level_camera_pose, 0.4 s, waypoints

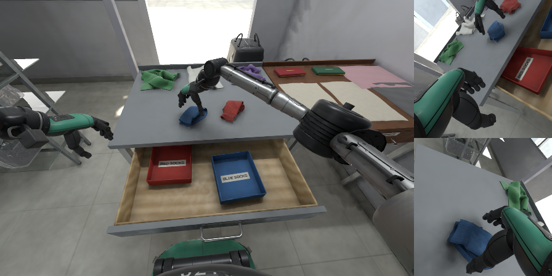R -62 408 494, 1 100 -1, -84 1 54, 96, tips 15 -10 124, 21 103 125, 4 104 126, -13 104 122, -27 99 105. L -326 362 265, 0 100 0, -42 0 -91, 60, tips 15 -10 125, 21 -84 125, 4 -84 125, -12 -85 121, -28 -87 109. Base. Head -5 42. Camera 1265, 1 77 63, 100 -1 0
R484602373501600499416501554096t500500500i500500500m500500500r500500500l500500500 L419591316500600500458500409060t500500500i500500500m500500500r500500500l500500500 B500500500 E500500

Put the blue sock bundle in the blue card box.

R484613374501600499416501554096l500503498 E500501
